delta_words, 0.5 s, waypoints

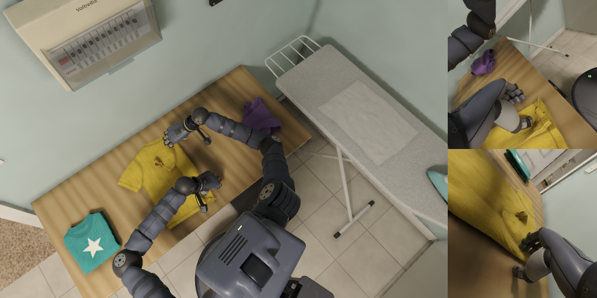R -210 1248 550, -18 97 17, -86 -7 -51, 39, tips 15 19 124, 21 74 125, 4 74 125, -12 74 122, -28 76 109. L -55 1249 326, -6 100 -4, -83 -7 -55, 38, tips 15 -20 125, 21 -73 126, 4 -74 125, -12 -74 122, -27 -76 109. Base. Camera 1266, 0 92 38, 100 0 0

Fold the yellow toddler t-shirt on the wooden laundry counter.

R left 8 down 3 near 5 close 16t500507500i500490500m500490500r500490500l500491500 L left 7 down 2 near 4 tipaway 0 close 19t500490500i500511500m500511500r500510500l500508500 B500500500
